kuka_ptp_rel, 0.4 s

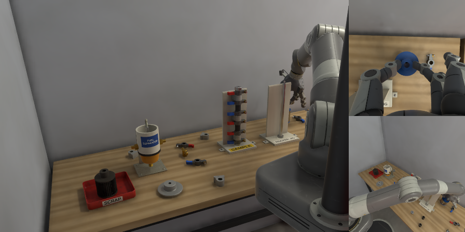R joints 51 61 11 54 -11 55 38, 674 -547 112, 37 -8 -92, -21 -98 0, 25, tips 0 -25 175, 30 100 174, 0 23 177, -30 100 174. Torso joints 752. Camera -330 645 642, 82 -44 -36, -49 -87 -6

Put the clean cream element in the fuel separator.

PTP_REL {A1 -0.90, A2 -4.99, A3 -1.56, A4 -3.75, A5 -1.86, A6 10.21, A7 -2.08}
GRIP(9.8)
